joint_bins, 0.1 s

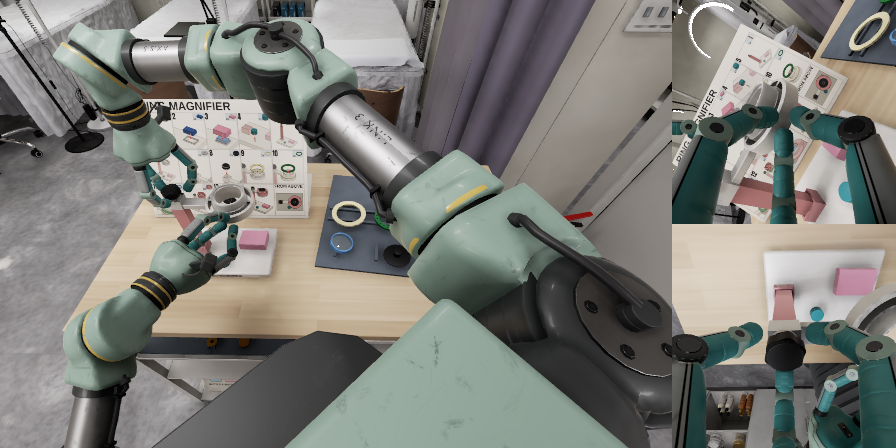R joints 100 9 -105 53 -106 103 -9, 633 -84 1012, 0 0 -100, -95 -31 0, 42, tips 0 -29 146, 25 15 147, -25 15 146. L joints 25 9 -38 110 -145 51 -148, 505 -129 985, 45 -88 -14, -83 -36 -43, 12, tips 0 14 147, 12 -7 146, -12 -7 146. Torso joints 386. Base. Head -40 49. Camera 87 -50 1418, 50 -42 -75, -64 -77 0

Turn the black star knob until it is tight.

129 127 125 128 130 126 86 77 128 128 128 128 128 128 128 128 128 128 128 128 128 128 128 128 22 128 128 128 128 128 128 128 128 128 128 128 128 128 128 128
